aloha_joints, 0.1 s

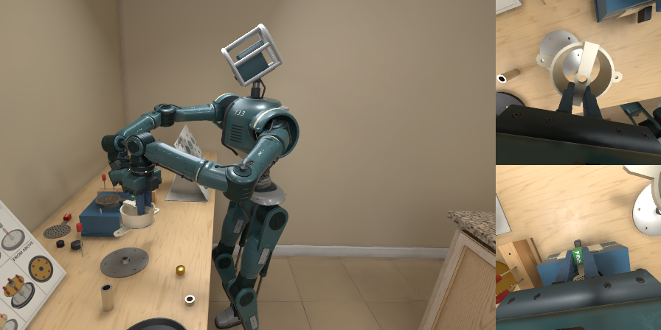R joints 89 -3 -105 47 -68 83 69, 526 30 111, -20 8 -98, 37 93 0, 17. L joints 70 43 -64 92 -104 103 -4, 501 234 163, 0 0 -100, -76 -66 0, 17. Torso joints 487. Base. Camera 583 1051 606, -44 -84 -33, -90 43 8
[1.225, 0.748, -1.108, 1.613, -1.818, 1.796, -0.078, 0.16, 1.556, -0.050, -1.840, 0.818, -1.192, 1.444, 1.196, 0.15, 0.487, 0.000, 0.000, 0.000]

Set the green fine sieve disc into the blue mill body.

[1.225, 0.748, -1.107, 1.614, -1.817, 1.796, -0.077, 0.00, 1.551, -0.042, -1.849, 0.847, -1.204, 1.426, 1.203, 0.00, 0.487, 0.000, 0.000, 0.000]
